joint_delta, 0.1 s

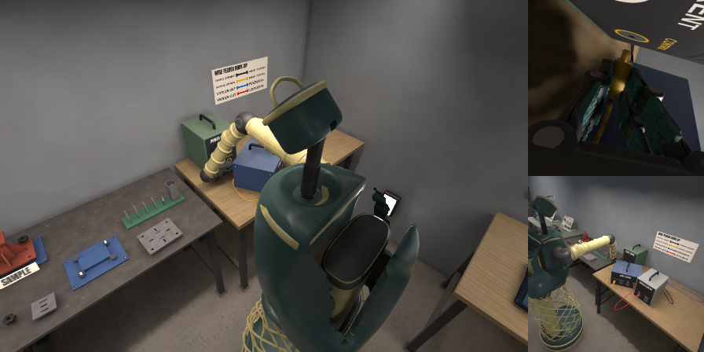R joints 100 7 17 75 -102 -86 65, 865 -385 65, 14 -95 -28, -2 -29 96, 18. Torso joints 779. Base. Camera -216 487 1124, 51 -57 -64, -74 -68 1

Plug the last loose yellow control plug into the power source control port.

R490505489486490503495482 T502
